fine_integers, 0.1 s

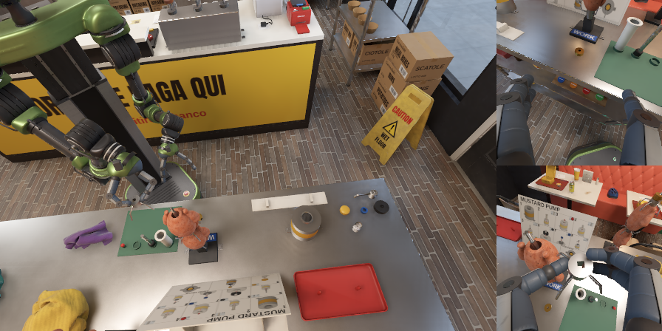R 708 -60 1215, 75 -33 -57, -27 -94 19, 24, tips 0 -21 129, 12 17 130, -12 22 131. L 466 119 913, 76 -21 -61, -26 -97 1, 126, tips 0 75 145, 12 -74 146, -12 -74 146. Base. Camera 1184 22 1830, -47 32 -82, 65 75 -8
70787,-6035,121481,25359,-2260,12695,2368,0,-2126,12946,1151,1735,12953,-1152,2168,13096,46628,11885,91252,26947,-3477,13218,12610,0,7508,14534,1151,-7382,14650,-1151,-7375,14640,0,0,0

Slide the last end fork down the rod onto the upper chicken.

72727,647,123536,24296,-5290,11634,2165,0,-2018,12939,1151,1792,12973,-1152,1870,12987,46627,11915,91246,26941,-3487,13211,12610,0,7534,14524,1151,-7419,14636,-1152,-7412,14627,-1,-6,0
